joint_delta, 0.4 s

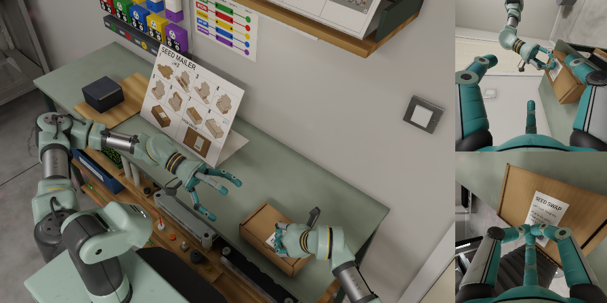R joints 64 39 -70 108 -118 70 -35, 499 -39 79, 13 63 -77, -17 -75 -64, 0, tips 0 -9 143, 6 3 142, -5 2 143. L joints 86 66 -103 118 -18 33 114, 432 113 211, 13 -97 -21, -65 7 -76, 120, tips 0 68 147, 59 -34 147, -59 -34 147. Torso joints 329. Base. Camera -74 -349 1106, 52 46 -72, 67 -75 0

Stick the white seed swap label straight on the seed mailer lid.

R481508496527479489523500t500501499i497498498m506498496 L500500500500500500500501t500500500i500500500m500500500 B500500500
